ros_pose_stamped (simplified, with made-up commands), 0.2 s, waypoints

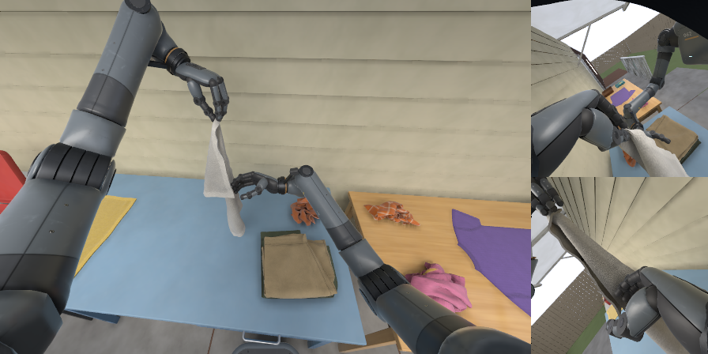R 541 87 1180, -59 80 -6, 81 59 0, 44, tips 17 17 123, 26 77 124, 6 77 124, -15 77 121. L 603 135 1416, -17 -22 -96, 17 95 -25, 0, tips 19 -37 124, 24 -55 126, 6 -51 126, -13 -47 121. Base. Head 0 43. Camera 133 0 1623, 73 0 -68, 0 -100 0
right_pose: {position: {x: 0.5411, y: 0.0874, z: 1.1795}, orientation: {x: -0.329, y: -0.650, z: -0.308, w: 0.612}}
right_gripper: {position: 0.0437}
right_thumb: {thumb_x: 0.0170, thumb_y: 0.0170, thumb_z: 0.1230}
right_index: {index_x: 0.0263, index_y: 0.0772, index_z: 0.1244}
right_middle: {middle_x: 0.0056, middle_y: 0.0772, middle_z: 0.1242}
right_ring: {ring_x: -0.0153, ring_y: 0.0772, ring_z: 0.1215}
left_pose: {position: {x: 0.6033, y: 0.1346, z: 1.4162}, orientation: {x: -0.096, y: -0.986, z: 0.118, w: 0.074}}
left_gripper: {position: 0.0000}
left_thumb: {thumb_x: 0.0190, thumb_y: -0.0372, thumb_z: 0.1240}
left_index: {index_x: 0.0241, index_y: -0.0546, index_z: 0.1257}
left_middle: {middle_x: 0.0056, middle_y: -0.0508, middle_z: 0.1258}
left_ring: {ring_x: -0.0126, ring_y: -0.0474, ring_z: 0.1209}
base: {forward: 0.0000, left: 0.0000, turn_left: 0.000}
head: {pan: 0.000, tilt: 0.750}

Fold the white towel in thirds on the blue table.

right_pose: {position: {x: 0.5342, y: 0.0978, z: 1.1795}, orientation: {x: -0.329, y: -0.650, z: -0.308, w: 0.612}}
right_thumb: {thumb_x: 0.0171, thumb_y: 0.0167, thumb_z: 0.1230}
right_index: {index_x: 0.0260, index_y: 0.0774, index_z: 0.1243}
right_middle: {middle_x: 0.0056, middle_y: 0.0771, middle_z: 0.1240}
right_ring: {ring_x: -0.0156, ring_y: 0.0770, ring_z: 0.1214}
left_pose: {position: {x: 0.6039, y: 0.1351, z: 1.4161}, orientation: {x: -0.096, y: -0.985, z: 0.119, w: 0.074}}
left_thumb: {thumb_x: 0.0201, thumb_y: -0.0671, thumb_z: 0.1101}
left_index: {index_x: 0.0221, index_y: -0.0347, index_z: 0.1165}
left_middle: {middle_x: 0.0056, middle_y: -0.0398, middle_z: 0.1198}
left_ring: {ring_x: -0.0131, ring_y: -0.0482, ring_z: 0.1208}
base: {forward: 0.0000, left: 0.0000, turn_left: -0.001}
